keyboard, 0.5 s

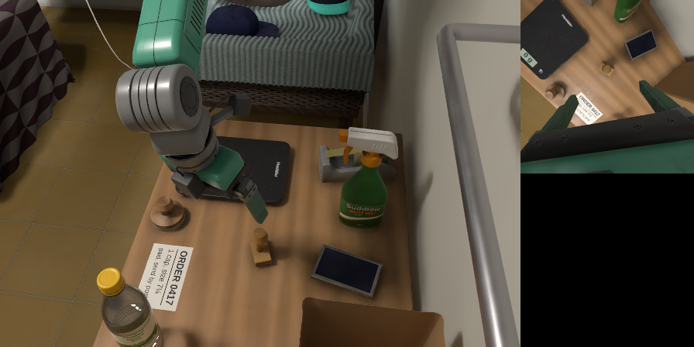R -66 553 443, 25 96 12, 80 -14 -59, 110. Camera 1549, -2 75 66, 100 3 0

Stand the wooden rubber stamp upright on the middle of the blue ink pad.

> d1 f54 w13 i14 e33 l10
